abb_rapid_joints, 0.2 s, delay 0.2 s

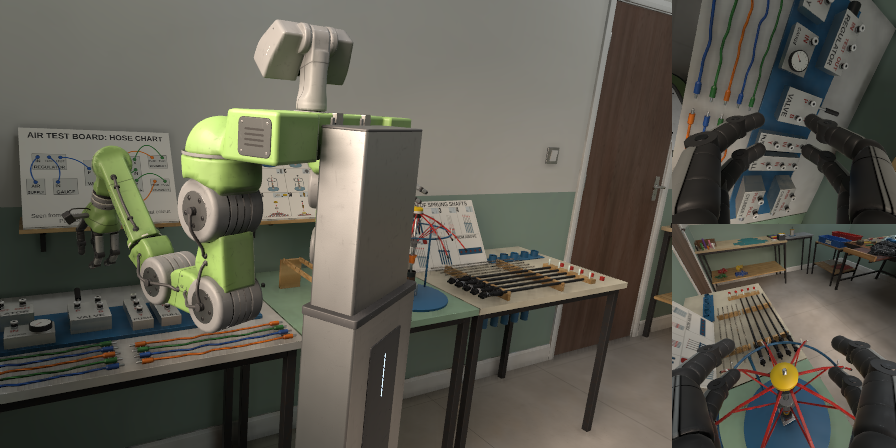R joints 67 16 78 34 81 118 -79, 91 -774 374, -70 -54 -47, -61 79 0, 99, tips 18 -58 146, 18 57 147, -18 57 146, -18 -58 147. L joints -10 -7 83 61 115 154 -66, 555 114 246, 37 -7 -93, 91 -16 37, 40, tips 18 28 147, 18 -28 146, -18 -28 147, -18 28 146. Torso joints 584. Base. Camera -540 883 639, 48 -85 -22, -86 -50 7
T_ROB_R: MoveAbsJ [67.2,16.1,77.8,33.6,81.0,118.3,-79.1], vmax, fine, tool0;
T_ROB_R: g_MoveTo 99.0;
T_ROB_R: Set_thumb [18.3,-58.1,146.5];
T_ROB_R: Set_index [18.4,56.9,146.6];
T_ROB_R: Set_middle [-18.4,57.1,146.5];
T_ROB_R: Set_ring [-18.4,-57.7,146.7];
T_ROB_L: MoveAbsJ [-9.8,-6.7,83.3,60.5,114.8,154.2,-65.6], vmax, fine, tool0;
T_ROB_L: g_MoveTo 39.9;
T_ROB_L: Set_thumb [18.2,28.1,146.6];
T_ROB_L: Set_index [18.4,-27.8,146.3];
T_ROB_L: Set_middle [-18.4,-27.8,146.6];
T_ROB_L: Set_ring [-18.4,27.8,146.3];
Set_torso [584.4];
Set_base [0.0,0.0,0.0];

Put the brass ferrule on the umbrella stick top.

T_ROB_R: MoveAbsJ [67.1,17.7,78.1,32.7,80.5,119.1,-80.4], vmax, fine, tool0;
T_ROB_R: g_MoveTo 72.5;
T_ROB_R: Set_thumb [18.3,-47.3,146.7];
T_ROB_R: Set_index [18.4,38.3,146.8];
T_ROB_R: Set_middle [-18.4,37.8,146.7];
T_ROB_R: Set_ring [-18.4,-38.8,146.8];
T_ROB_L: Set_thumb [18.2,27.9,146.5];
T_ROB_L: Set_index [18.4,-27.9,146.3];
T_ROB_L: Set_middle [-18.4,-27.9,146.6];
T_ROB_L: Set_ring [-18.4,27.9,146.2];
Set_base [-0.1,-0.1,0.0];
